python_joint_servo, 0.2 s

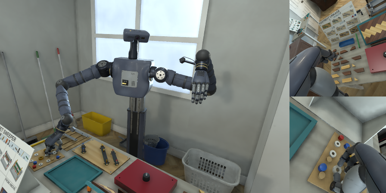R joints 51 55 -90 95 20 -56 93, 531 -327 25, 0 0 -100, 92 -39 0, 7, tips 17 32 106, 18 62 108, 6 45 64, -10 41 58, -22 41 52. L joints 8 78 34 116 83 -99 19, 408 454 470, 0 0 -100, -100 0 0, 96, tips 15 12 123, 21 -106 124, 4 -106 125, -13 -107 122, -28 -104 102. Torso joints 784. Base. Camera 1260 415 718, -92 -24 -30, -27 96 6
right.servo_j([0.896, 0.956, -1.563, 1.650, 0.349, -0.971, 1.615])
right.gripper.move(0.007)
right.move_thumb(0.017, 0.032, 0.106)
right.move_index(0.018, 0.062, 0.108)
right.move_middle(0.006, 0.045, 0.064)
right.move_ring(-0.010, 0.041, 0.058)
right.move_little(-0.022, 0.041, 0.052)
left.servo_j([0.139, 1.367, 0.601, 2.022, 1.446, -1.724, 0.333])
left.gripper.move(0.096)
left.move_thumb(0.015, 0.012, 0.123)
left.move_index(0.021, -0.106, 0.124)
left.move_middle(0.004, -0.106, 0.125)
left.move_ring(-0.013, -0.107, 0.122)
left.move_little(-0.028, -0.104, 0.102)
torso.move(0.784)
base.move(0.000, 0.000, 0.000)

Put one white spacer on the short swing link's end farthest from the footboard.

right.servo_j([0.914, 0.940, -1.546, 1.729, 0.363, -1.071, 1.619])
right.gripper.move(0.000)
right.move_thumb(0.017, 0.034, 0.105)
right.move_index(0.018, 0.058, 0.106)
right.move_ring(-0.011, 0.042, 0.058)
right.move_little(-0.021, 0.041, 0.052)
left.servo_j([0.139, 1.367, 0.601, 2.020, 1.447, -1.724, 0.332])
